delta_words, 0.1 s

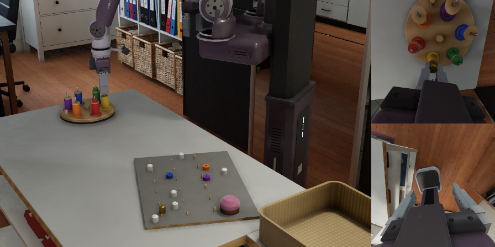R 25 572 2295, 0 100 0, 50 0 86, 94. L -302 694 1943, 0 100 0, -21 0 98, 19. Base. Camera 789, 0 39 92, 100 1 0

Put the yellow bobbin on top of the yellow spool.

R right 0 L down 7 near 1 close 19 B500500500
